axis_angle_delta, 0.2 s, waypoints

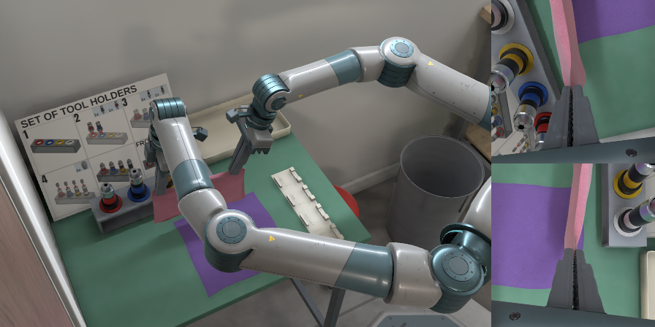R 666 240 173, 15 32 -94, 90 -44 0, 2. L 753 420 171, 7 16 -98, -90 43 1, 2. Base. Camera -34 923 1366, 45 -46 -77, -71 -70 1

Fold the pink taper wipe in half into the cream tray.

right position: 0.0 0.0 0.0; rotation: -0.96 0.29 -0.06 0.3; gripper: 0.5
left position: 0.0 0.0 0.0; rotation: -0.99 -0.16 0.00 0.4; gripper: 0.1
base: -0.4 -3.9 -1.3
